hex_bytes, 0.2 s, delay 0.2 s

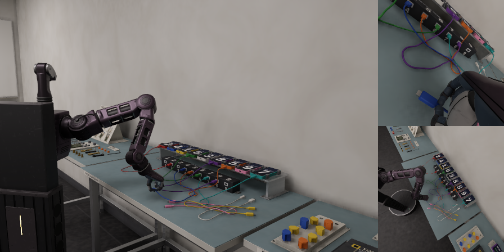R -146 541 1374, 0 100 0, 94 0 35, 0, tips 15 31 91, 16 44 92, 5 38 53, -8 34 48, -18 34 43. Base. Camera 569, 0 17 99, 100 -1 0

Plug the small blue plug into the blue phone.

80B7FD800800800800FED800800800800800800800800800800800800800800800800800800
